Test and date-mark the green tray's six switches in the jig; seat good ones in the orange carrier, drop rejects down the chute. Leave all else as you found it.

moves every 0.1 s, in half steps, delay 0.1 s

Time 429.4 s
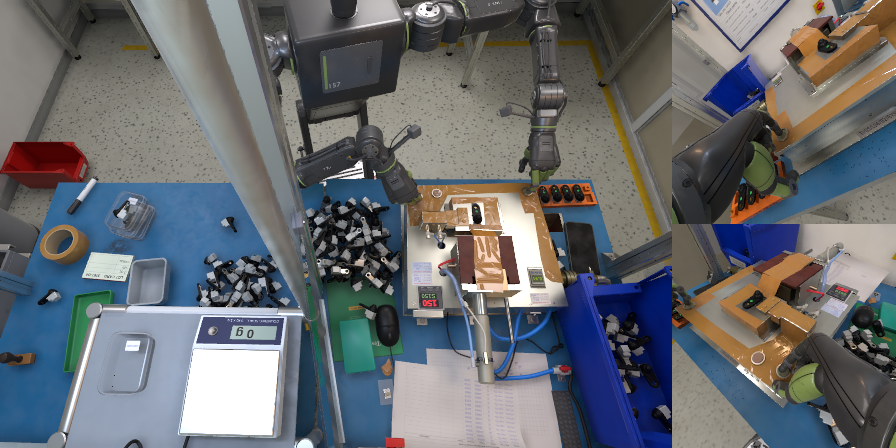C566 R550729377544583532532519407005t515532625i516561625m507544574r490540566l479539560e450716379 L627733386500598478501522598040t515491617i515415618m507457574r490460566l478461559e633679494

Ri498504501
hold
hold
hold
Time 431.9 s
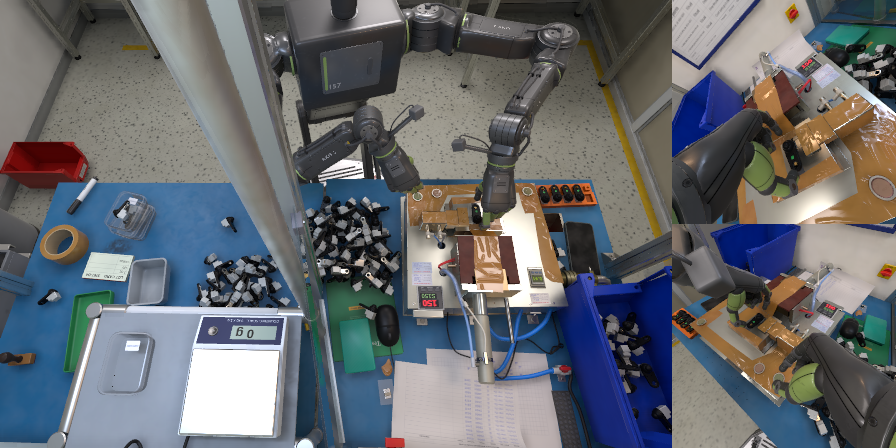C566 R548711376544584533532520407006t515532625i515562626m507544574r490540566l479539560e453705374 L586718355500600503501497600040t515491617i515415618m507457574r490460566l478461559e629669442

L499498502
hold
hold
hold
R489476499t500489500i500511500 L498508504
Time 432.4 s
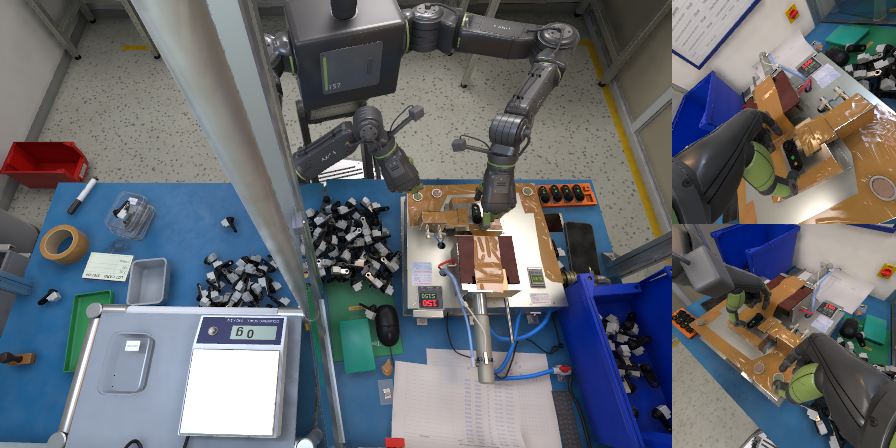C566 R548711376544584533532520407006t515532625i515562626m507544574r490540566l479539560e453705374 L586718355500600503501497600040t515491617i515415618m507457574r490460566l478461559e629669442

R476458495497500501500t500481500i500518500 L500518504
R448458488492498503500i500517500 L500520504
R420466481488498505500 L498516504
R404474478489498508500 L496508503
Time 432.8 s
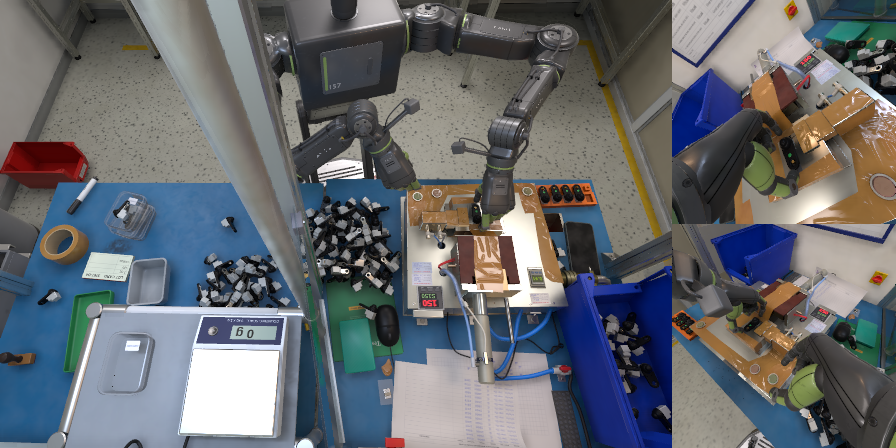C566 R540704374542586530532517407031t515515625i515579626m507544574r490540566l479539560e445700372 L587722355500600503501497600040t515491617i515415617m507457574r490460566l478461559e629671443

R400478476489496508500
R401482474488496507500 Li501500501
R403482475488496507500 Lt500501500
R402480477488496507500
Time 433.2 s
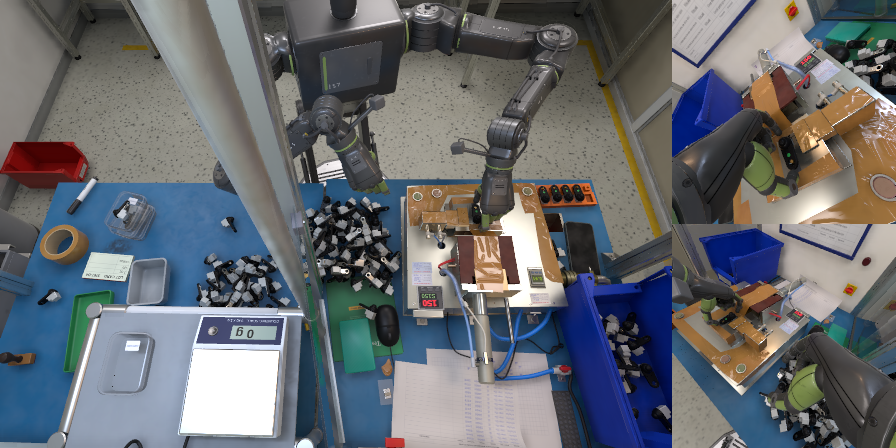C566 R521700369537590524533511406034t515513625i515580626m507544574r490540566l479539560e432698374 L587722355500600502501498600040t515491617i514415617m507457574r490460566l478461559e629671443

R400480476488496507500
R405482476489498508500e413484533
R409484476489498508500 Li501499501
R422484482490498506500
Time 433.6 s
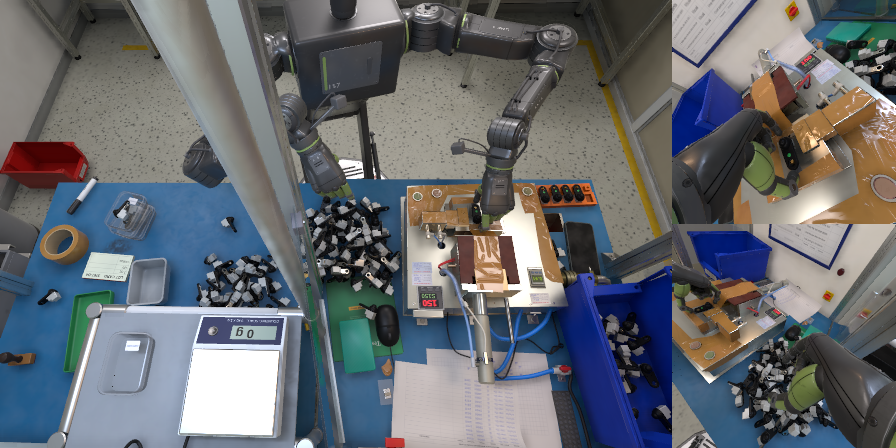C566 R500696363532593517535505407034t515513625i515580626m507544574r490540566l479539560e413695380 L587722355500600502501498600040t515491616i515416617m507457574r490460566l478461559e629671443

R438488485493498505500
R454490489494498504500
R470494494496498503500 Li501499501
R486496497
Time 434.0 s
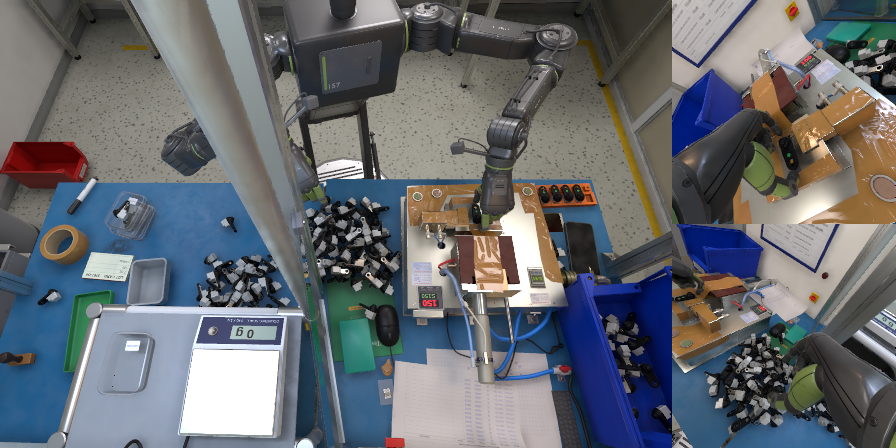C566 R486694359528595512537500407034t515513625i515580626m507544574r490540566l479539560e402693387 L586722355500600502501498600041t515492617i515415617m507457574r490460566l478461559e629671443

R496498500
hold
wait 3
R502498501
hold
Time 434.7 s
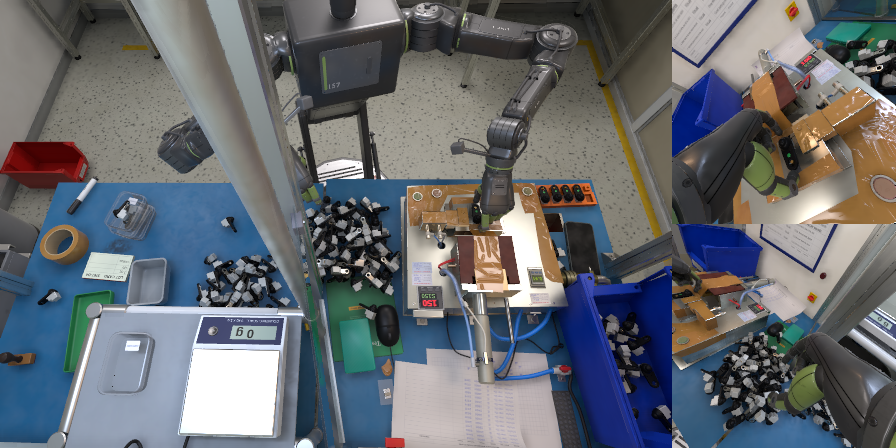C566 R484693359528595511537500407034t515513625i515580626m507544574r490540566l479539560e400693388 L586722355500600502501498600041t515492617i515415617m507457574r490460566l478461559e629671443

R502498501
hold
hold
hold
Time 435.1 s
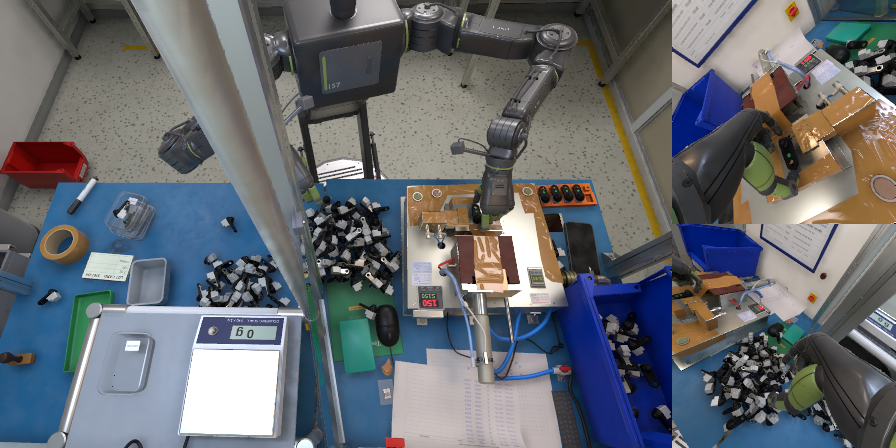C566 R484693359528595511537500407034t515513625i515580626m507544574r490540566l479539560e401693388 L586722355500600502501498600041t515492617i515415617m507457574r490460566l478461559e629671443

Lt500495493i500505493
L498508504
Lt500495493i500505493
Lt500500499i501504496
Lt500501502i501504497
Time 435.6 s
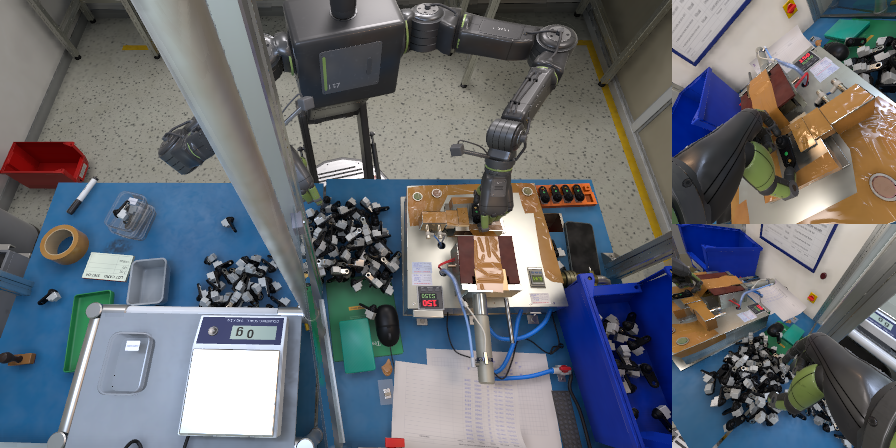C566 R484693359528595511537500407034t515513625i515580626m507544574r490540566l479539560e401693388 L586723355500600503501497600033t515487610i515420610m507457574r490460566l478461559e629671443

Li501504498
Lt500497500i500500501
Lt500492497i500503499m500500498r500500498l501500499
Lt501491496i501504498m500500497r500500497l501499497
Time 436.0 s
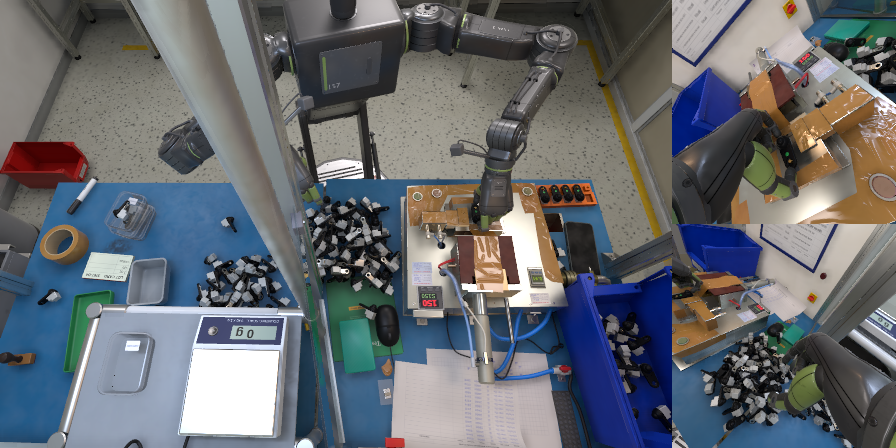C566 R484693359528595511537500407034t515513625i515580626m507544574r490540566l479539560e401693388 L586723355500600503501497600032t515487611i516423608m507457573r490460566l478461559e629671443

L499500502t501494497m500500497
L499502502i501505498m500500497r500500497
L499502502m500500497r500500497l500500498
Lt500494499i500506499m500500497l500500498
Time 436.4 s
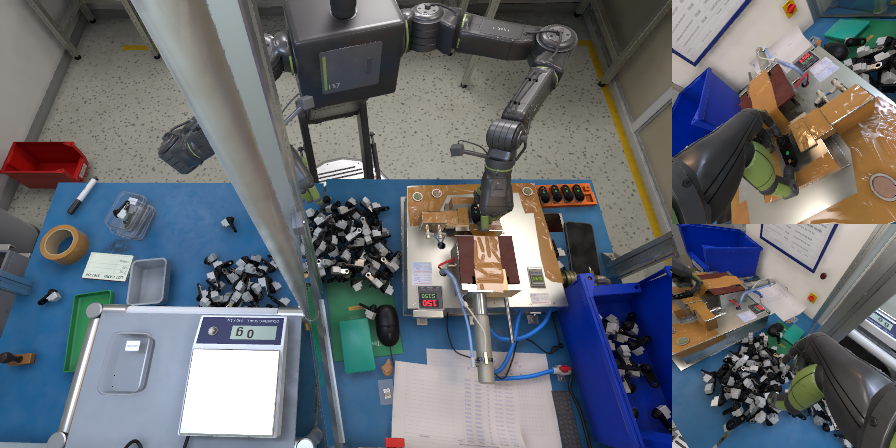C566 R484693359528595511537500407034t515513625i515580626m507544574r490540566l479539560e401693388 L586723355500600503501497600031t515486609i516423607m507457570r490460563l479460556e629671443

L498502504t501493499i501507498m500500497r500500497l500500498
L498500504m500500497l500499498
L499494502t501492499i501508498m500500497r500499497l501499498
L499486502
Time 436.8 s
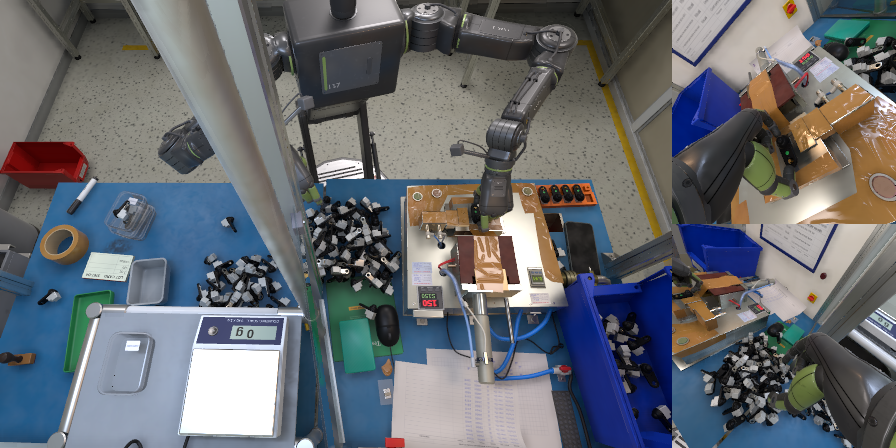C566 R484693359528595511537500407034t515513625i515580626m507544574r490540566l479539560e401693388 L586723355500600503501497600031t515485609i516423607m507457566r490460559l478460554e629671443

L498478504m500499498r500499498l500499498
L498476504
L499476502
L499476502m500499499r499499499
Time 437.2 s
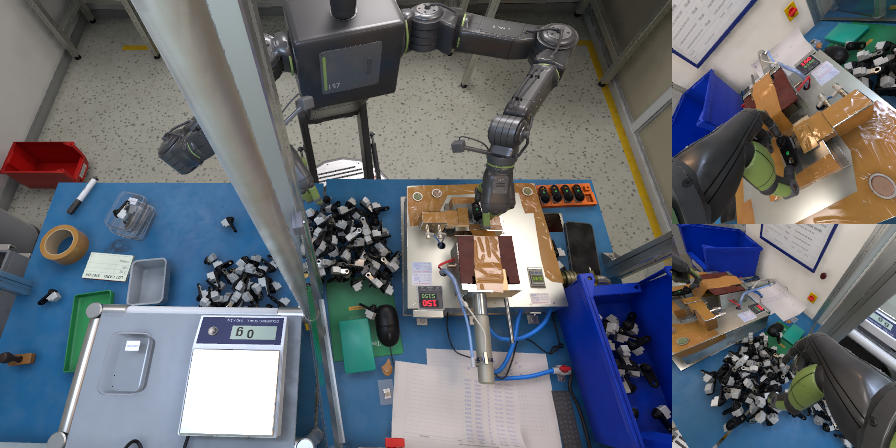C566 R484693359528595511537500407034t515513625i515580626m507544574r490540566l479539560e401693388 L586719355500600503501497600031t516485609i516423607m507456564r490459557l478458551e629670443

L499472502
L499472502
L499482502
L499492502
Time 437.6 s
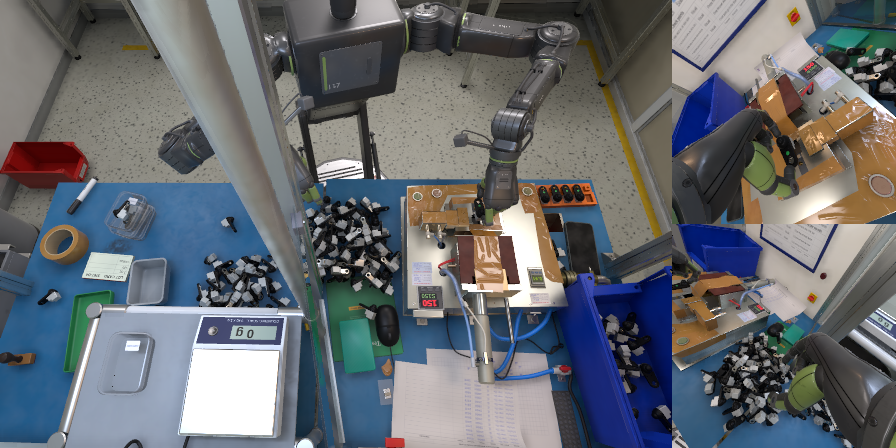C566 R484693359528595511537500407034t515513625i515580626m507544574r490540566l479539560e401693388 L586714355500600503501497600031t516485609i516423607m507455563r490458557l478458551e629669443

hold
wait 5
L501498503
L503498504t499492499i501508497r500499499
hold
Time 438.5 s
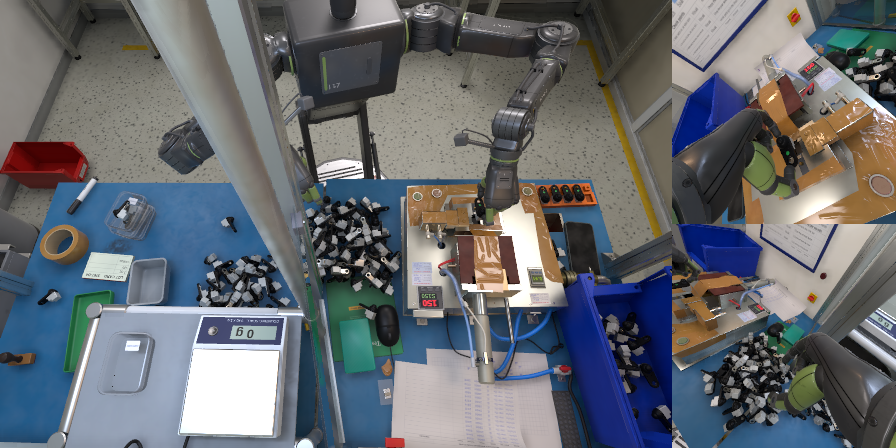C566 R484693359528595511537500407034t515513625i515580626m507544574r490540566l479539560e401693388 L586714355500600503501497600031t516486609i516423607m507455563r489458557l478458551e629668443

hold
hold
L520498510
L545500517
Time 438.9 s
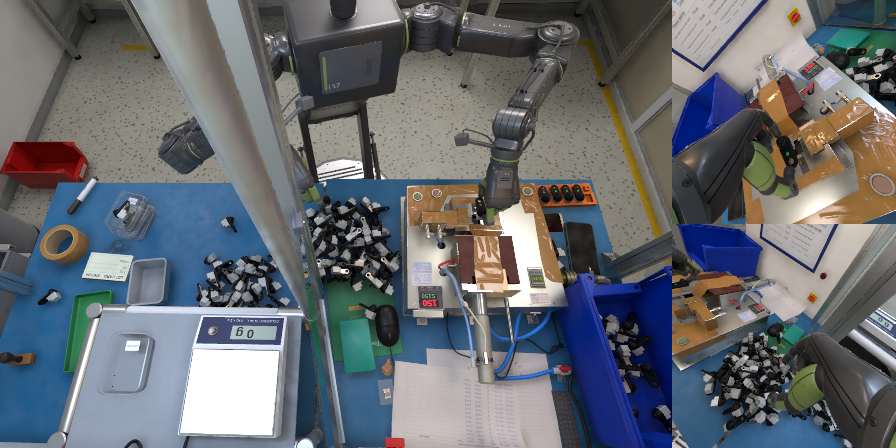C566 R484693359528595511537500407034t515513625i515580626m507544574r490540566l479539560e401693388 L588714356500600503501497600032t515486609i516424607m507455563r490457556l478458551e629669444

L570500525
L586500529501500498500e517506553
L593500532e514504554
L595500533
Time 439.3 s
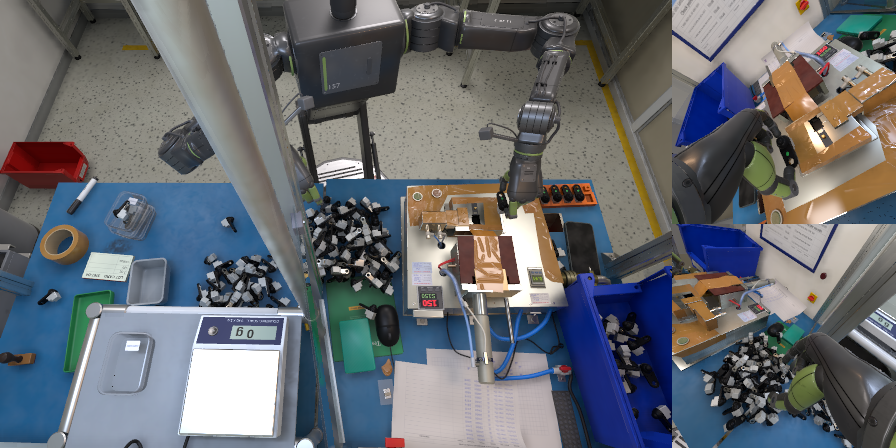C566 R484693359528595511537500407034t515513625i515580626m507544574r490540566l479539560e401693388 L606715361501600504501496600032t515486609i516424607m507455563r490457556l478458551e633671455

L595502533
L596502531
L596500531501500498500
L595500533
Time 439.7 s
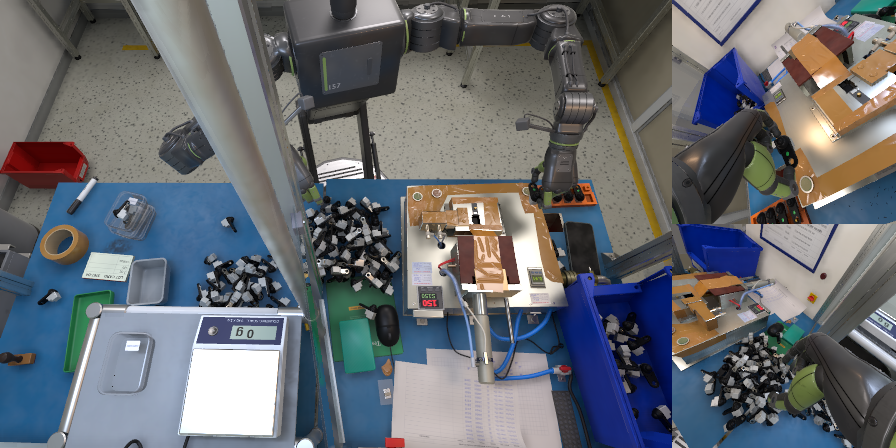C566 R484693359528595511537500407034t515513625i515580626m507544574r490540566l479539560e401693388 L627715368501600504501496600032t515486609i516424607m507455563r490457556l478458551e635674465

L595500533501502498500
L595500533
L593502532e500498509
L595502533e501494503
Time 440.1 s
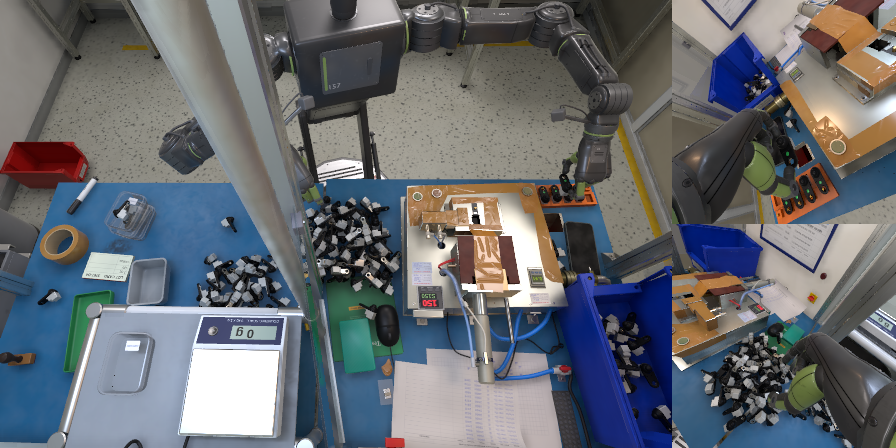C566 R484693359528595511537500407034t515513625i515580626m507544574r490540566l479539560e401693388 L649716375501600504502496600032t515486609i516424607m507455563r490457556l478458551e636675470

L592504531
L588512529501500498500
L582524529
L575534525
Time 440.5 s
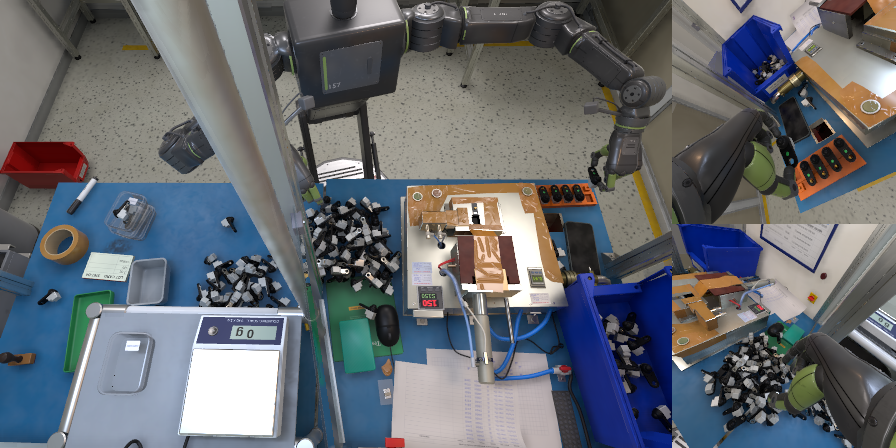C566 R484693359528595511537500407034t515513625i515580626m507544574r490540566l479539560e401693388 L669720381501600504502496600032t515486609i516424607m507455563r490457556l478458551e635675468

L558548522
L545558517
L528558511499500497500
L515554505
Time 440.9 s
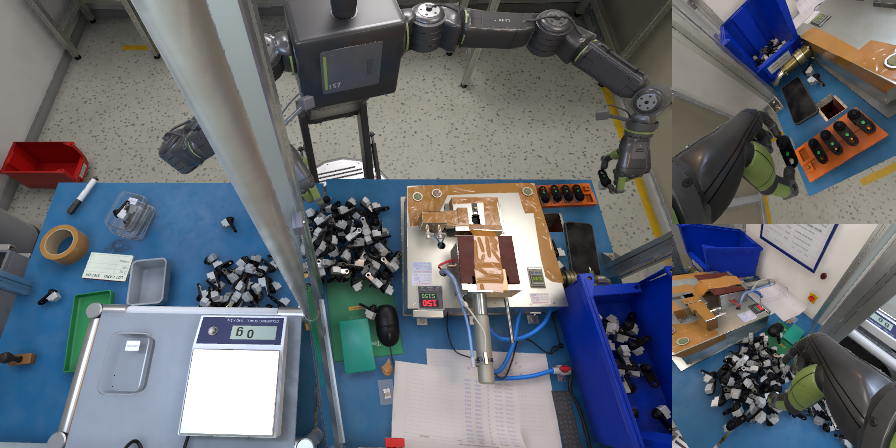C566 R484693359528595511537500407034t515513625i515580626m507544574r490540566l479539560e401693388 L680730384501600505502495600032t515486609i516424607m507455563r490457556l478458551e635678464

L505542503
L499528502
L496514503
hold
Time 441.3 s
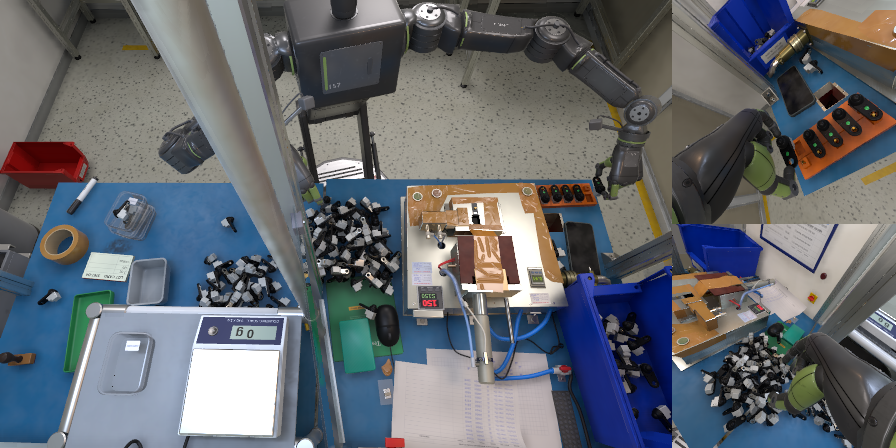C566 R484693359528595511537500407034t515513625i515580626m507544574r490540566l479539560e401693388 L681739384502600504502496600032t515486609i516424607m507455563r490457556l478458551e635681463

hold
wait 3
L496494500
hold
hold
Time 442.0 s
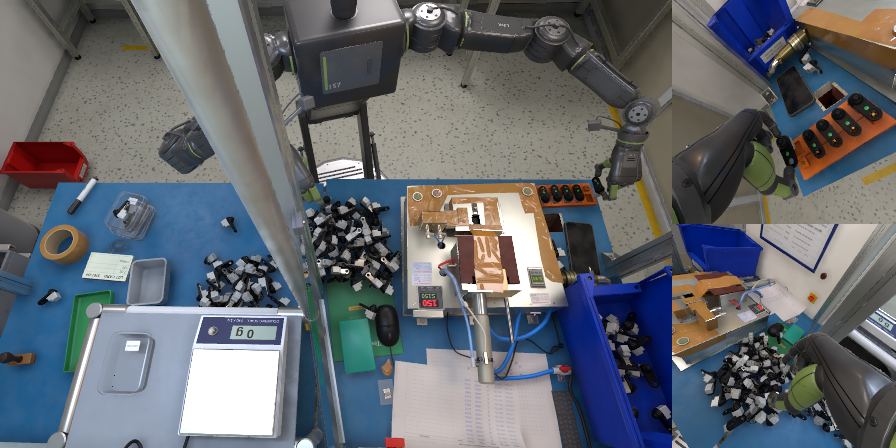C566 R484693359528595511537500407034t515513625i515580626m507544574r490540566l479539560e401693388 L681739384502600504502496600032t515486609i516424607m507455563r490457556l478458551e635681463

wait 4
L496508503503500499500
L495518502503498499500
L496518500
L497512501502498501500
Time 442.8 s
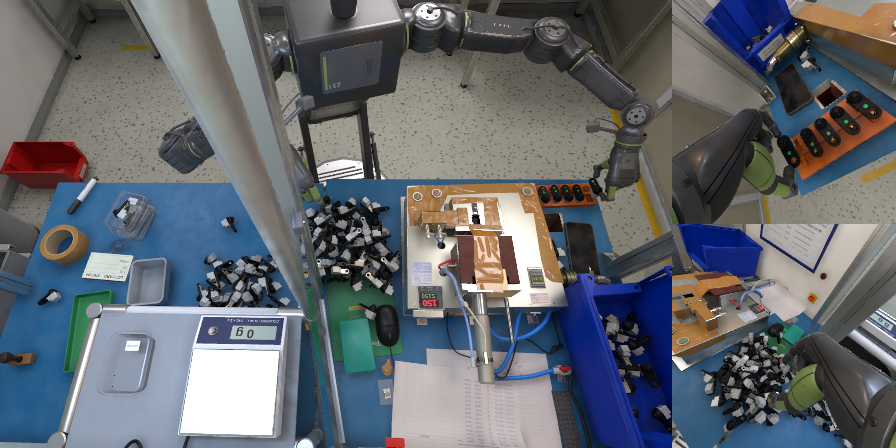C566 R484693359528595511537500407034t515513625i515580626m507544574r490540566l479539560e401693388 L680742384502600506501494600031t515485609i516424607m507455563r490457556l478458551e635682462

L497504501
hold
hold
hold
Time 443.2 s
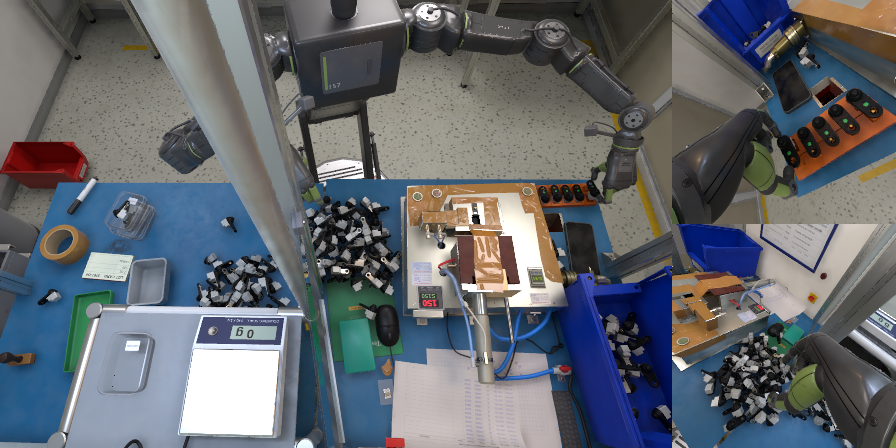C566 R484693359528595511537500407034t515513625i515580626m507544574r490540566l479539560e401693388 L680744384502600506501494600031t514485609i516424607m507455563r490457556l478458551e635683462

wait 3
L499498502502506501500
L501500503505510504500
L499500502505510504500
L497498501503506504500
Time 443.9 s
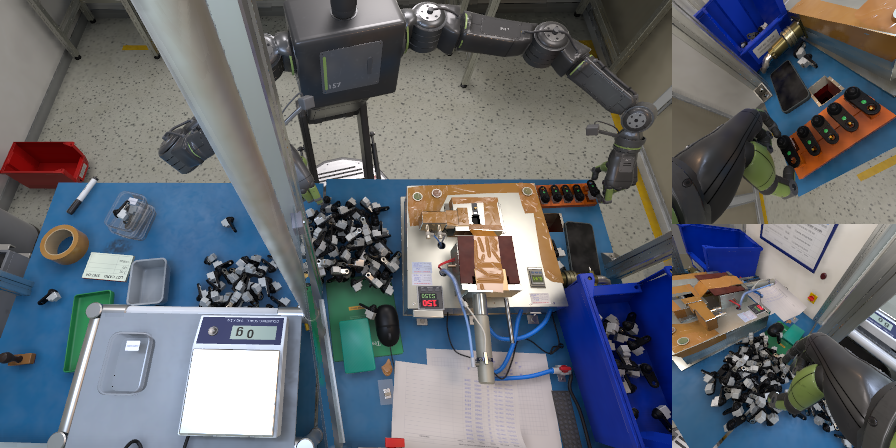C566 R484693359528595511537500407034t515513625i515580626m507544574r490540566l479539560e401693388 L681744384501600508505492600031t514485609i516424607m507455563r490457556l478458551e634683459

L499502502
L499506502
L497506501500502500500
L497506501
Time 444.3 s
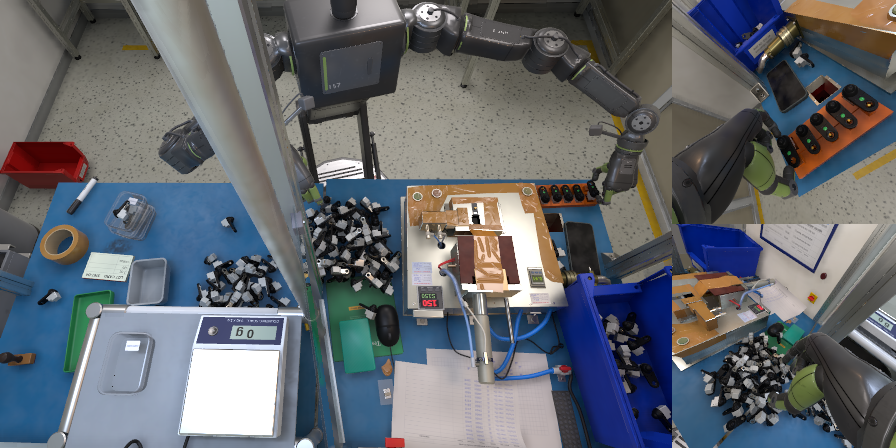C566 R484693359528595511537500407034t515513625i515580626m507544574r490540566l479539560e401693388 L681745384499600509508491599031t514485609i516424607m507455563r490457556l478458551e633684455

L496506498t502492498
L498508499
L497506501
L496504503
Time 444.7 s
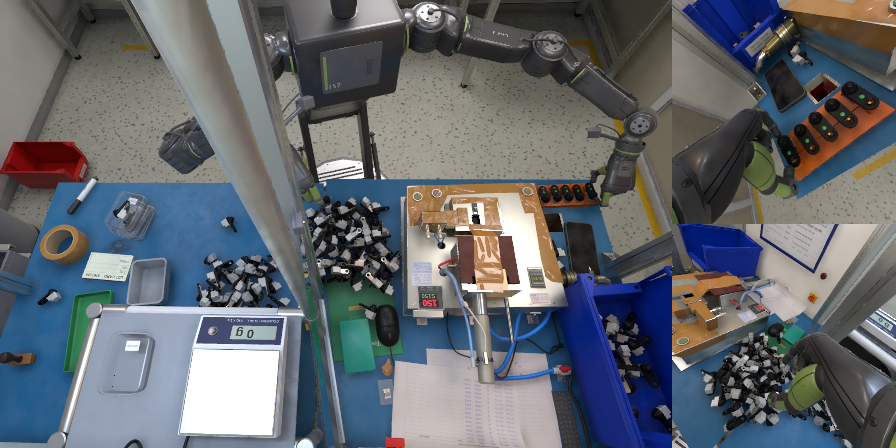C566 R484693359528595511537500407034t515513625i515580626m507544574r490540566l479539560e401693388 L681747384499600509508491599031t516485609i516424607m507455563r490457556l478458551e633685454

hold
hold
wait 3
Lt500496499i500504499
Lt501500500i500501500
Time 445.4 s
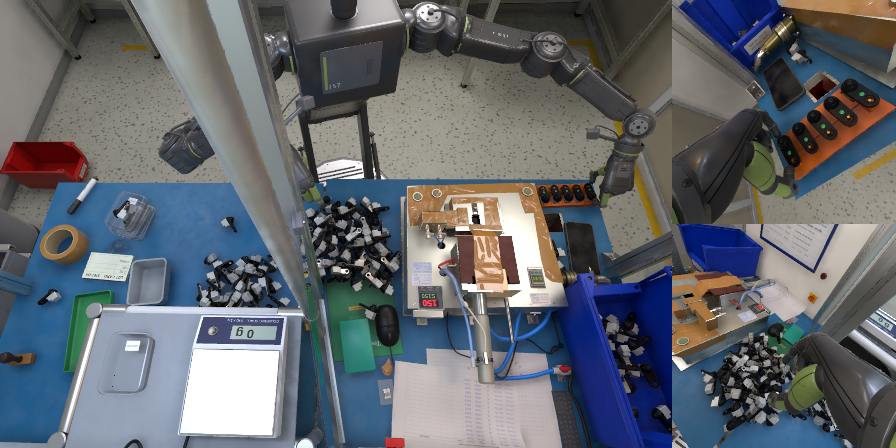C566 R484693359528595511537500407034t515513625i515580626m507544574r490540566l479539560e401693388 L681748384499600509508491599031t515485609i516424607m507455563r490457556l478458551e633686454

Lt500502503i500498501
Lt499503506i499496504
Lt499506509i499492510m500501503r500501502l500501501
Lt500503504m500501506r500500504l500500503
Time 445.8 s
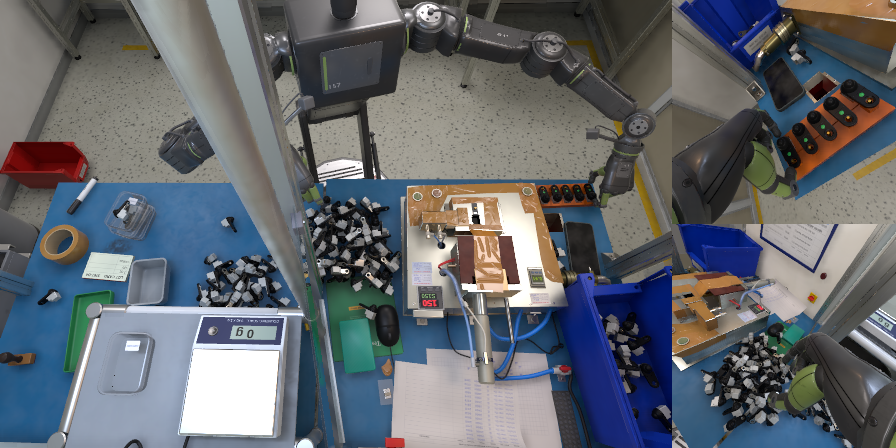C566 R484693359528595511537500407034t515513625i515580626m507544574r490540566l479539560e401693388 L681748384499600509508491599035t515488613i516421609m507455563r490457556l478458551e633686454

Lt501502502i500495506m500502507r500501503l500501504
Lt500501500m500501507r500502506l501503504
L499494502t500501500m500500505r500502505l501502504
L497492501l501501504
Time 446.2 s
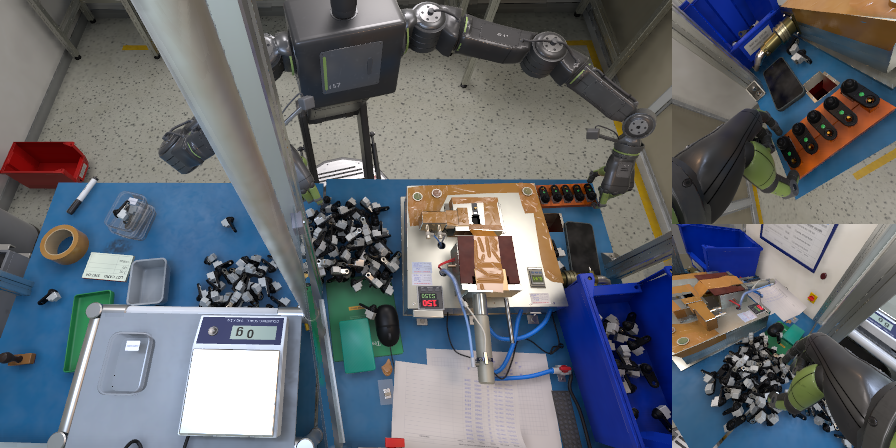C566 R484693359528595511537500407034t515513625i515580626m507544574r490540566l479539560e401693388 L681748384499600509508491599040t515491617i515415617m507457571r490459562l478461556e633686454

L496490503m500500502r500500502
L496488503r500500502
L496480503l500500501
L497466501e502480501
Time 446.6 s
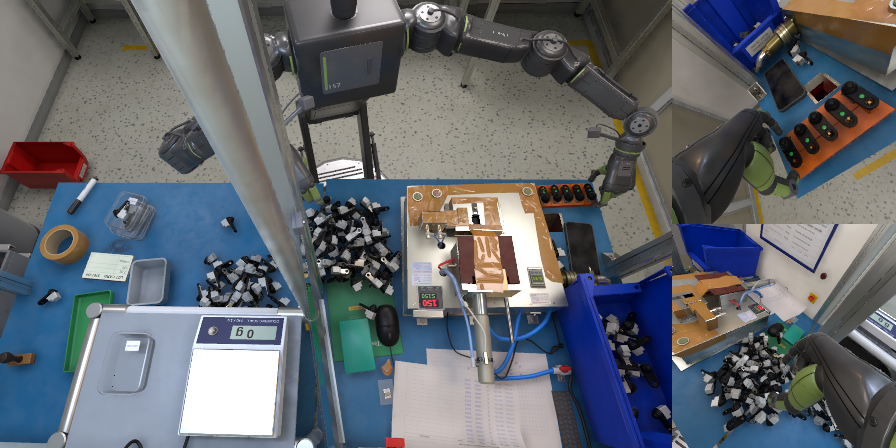C566 R484693359528595511537500407034t515513625i515580626m507544574r490540566l479539560e401693388 L681746384499600509508491599041t515491617i515415617m507457574r490460565l479461559e633685454

L496450503
L493434505498498499500
L486424511496494500500
L476420517494490499500
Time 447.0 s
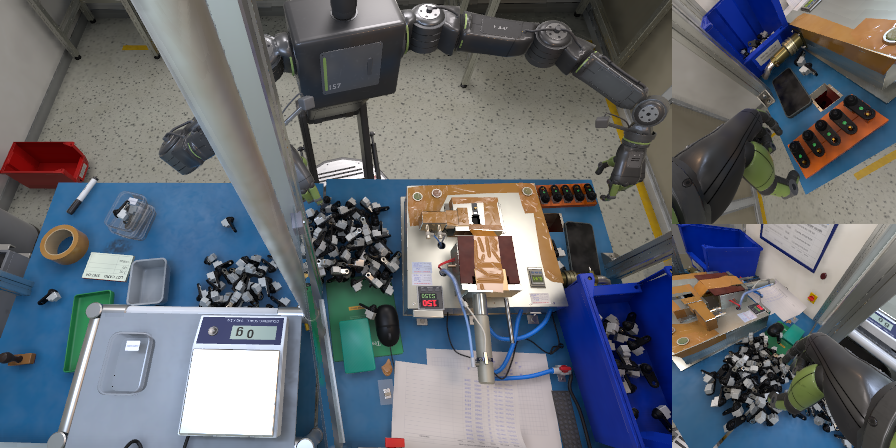C566 R484693359528595511537500407034t515513625i515580626m507544574r490540566l479539560e401693388 L680735384500600508507492599041t515491617i515415617m507457574r490460566l478461559e634680457

L470428521492488498500
L470440521489488499500
L476456517491492500500
L483468512496494500500
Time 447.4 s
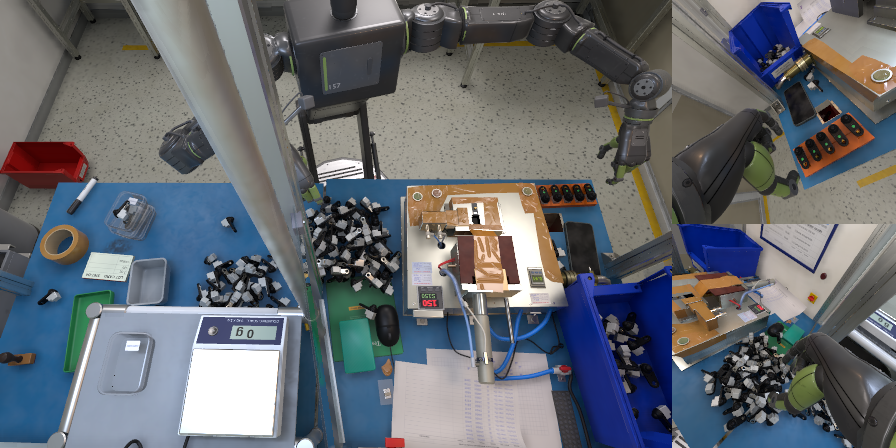C566 R484693359528595511537500407034t515513625i515580626m507544574r490540566l479539560e401693388 L674720389500600501498499600041t515491617i515415617m507457574r490460566l478461559e636677475

L488480505498496499500
L494490504
hold
hold
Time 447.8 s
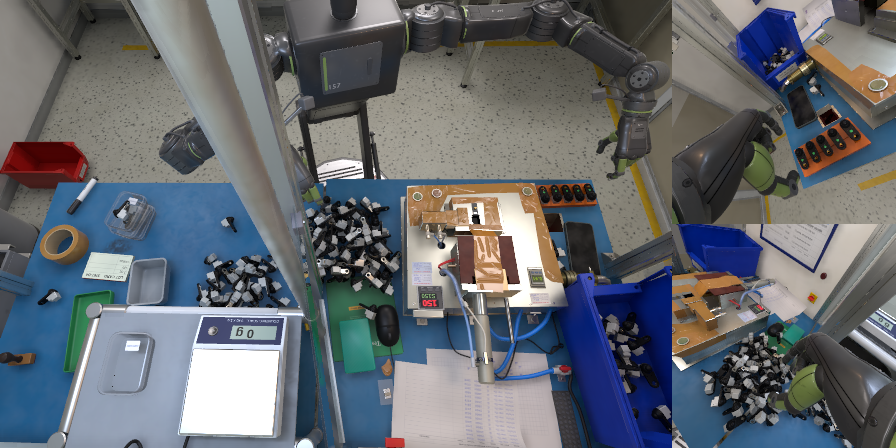C566 R484693359528595511537500407034t515513625i515580626m507544574r490540566l479539560e401693388 L673718389500600500496500600041t515491617i515415617m507457574r490460566l478461559e636677477

hold
hold
hold
hold
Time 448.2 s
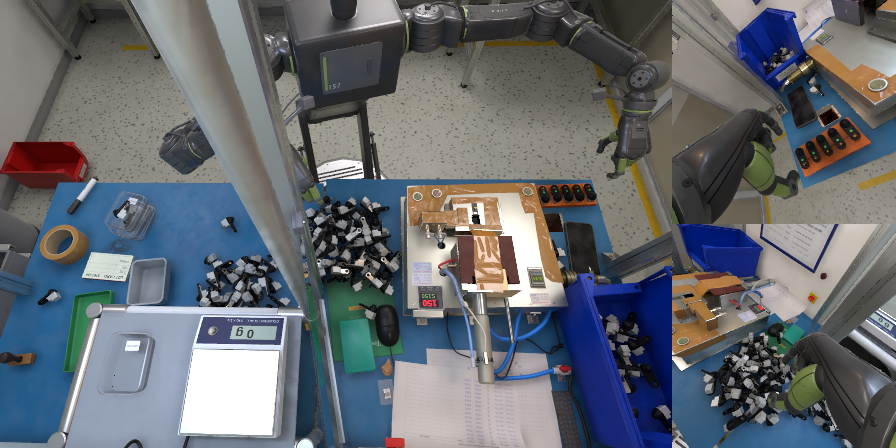C566 R484693359528595511537500407034t515513625i515580626m507544574r490540566l479539560e401693388 L673718389500600500496500600041t515491617i515415617m507457574r490460566l478461559e636677477

hold
hold
hold
hold
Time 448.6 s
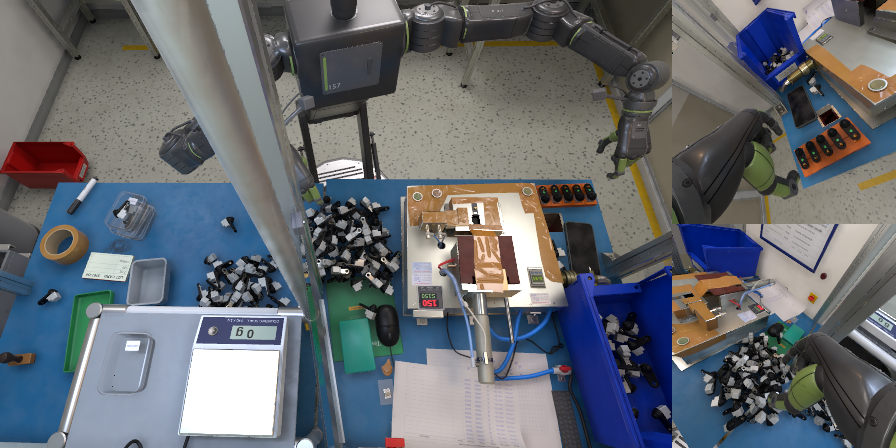C566 R484693359528595511537500407034t515513625i515580626m507544574r490540566l479539560e401693388 L673718389500600500496500600041t515491617i515415617m507457574r490460566l478461559e636677477

done
